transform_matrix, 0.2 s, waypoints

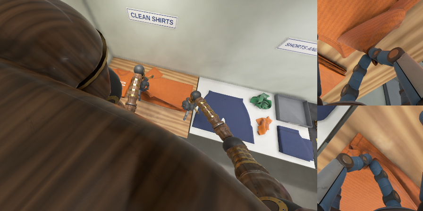R 516 12 897, -6 -2 -100, -37 93 0, 0, tips 0 -9 179, 116 0 177, 0 10 179, -116 0 177. L 384 464 988, -6 -2 -100, 37 -93 0, 0, tips 0 10 179, 129 0 171, 0 -10 181, -116 0 177. Base. Head 38 70. Camera 78 35 1937, 26 20 -94, 61 -79 0
right matrix: -0.929 -0.365 -0.063 0.516 -0.365 0.931 -0.023 0.012 0.067 0.001 -0.998 0.897; gripper: 0.000; thumb: 0.000 -0.009 0.179; index: 0.116 0.000 0.177; middle: 0.000 0.010 0.179; ring: -0.116 0.000 0.177
left matrix: 0.929 0.366 -0.061 0.384 0.365 -0.931 -0.022 0.464 -0.065 -0.002 -0.998 0.988; gripper: 0.000; thumb: 0.000 0.010 0.179; index: 0.129 0.000 0.171; middle: 0.000 -0.010 0.181; ring: -0.116 0.000 0.177
base: 0.000 0.000 0.000
head: 0.655 1.227

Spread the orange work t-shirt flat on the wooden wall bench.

right matrix: -0.929 -0.365 -0.056 0.501 -0.365 0.931 -0.018 0.007 0.059 0.003 -0.998 0.900; thumb: 0.000 0.016 0.162; middle: 0.000 -0.023 0.153
left matrix: 0.929 0.366 -0.055 0.356 0.365 -0.931 -0.017 0.452 -0.058 -0.004 -0.998 0.994; thumb: 0.000 -0.015 0.163; index: 0.130 0.000 0.170; middle: 0.000 0.027 0.151; ring: -0.115 0.000 0.177
